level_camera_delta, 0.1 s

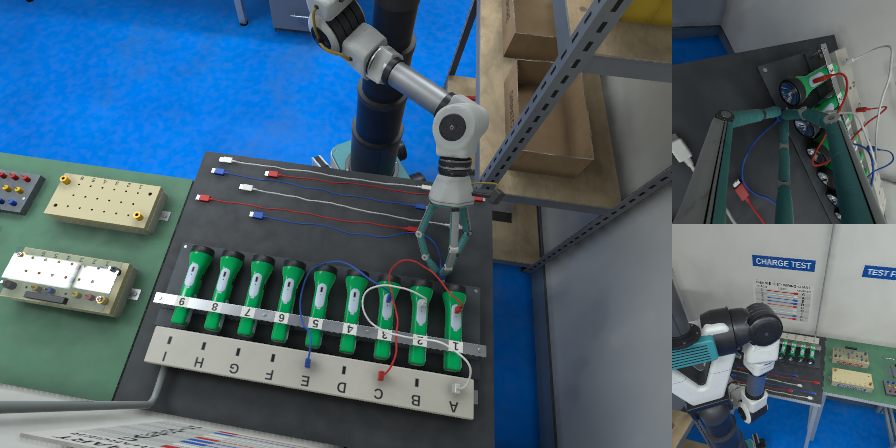R 220 758 245, -1 70 -71, -87 -35 -34, 4, tips 0 -12 199, 1 1 197, -10 6 199. Base. Camera 1594, 0 91 42, 100 0 0

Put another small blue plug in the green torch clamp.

R491503494500517501496t500504498i500500500m504494498 B500500500
